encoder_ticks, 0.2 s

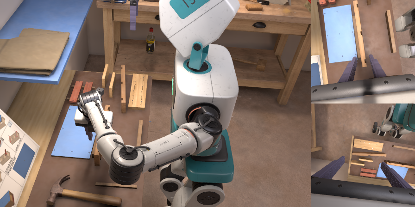R joints -1 124 32 97 -49 111 -155, 325 -390 1237, 0 0 -100, 0 100 0, 128. L joints 104 43 -100 110 106 -72 -26, 425 103 985, 0 -27 -96, -100 2 -1, 44. Torso joints 370. Base. Camera 235 1003 1974, -2 -75 -66, -100 -3 6
2042,3458,2409,3150,1486,3310,282,128,3235,2535,908,3299,3257,1228,1747,44,370,0,0,2048

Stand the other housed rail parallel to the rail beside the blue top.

2042,3460,2409,3148,1486,3311,281,128,3255,2624,902,3307,3280,1192,1668,44,369,0,0,2048
